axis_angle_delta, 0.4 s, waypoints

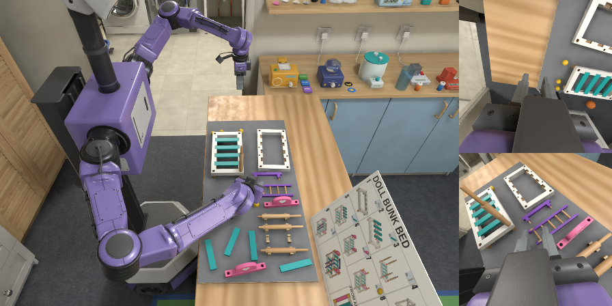R 521 -171 105, 33 73 -61, 89 -46 -7, 28. L 481 320 189, 0 -1 -100, 1 -100 1, 29. Base. Camera 433 -802 926, 0 69 -72, 100 -1 -1

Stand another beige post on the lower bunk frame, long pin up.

right position: 3.9 -5.1 -0.5; rotation: -0.61 0.41 -0.68 32.4
left position: 0.0 0.0 0.0
base: 0.0 0.0 0.0
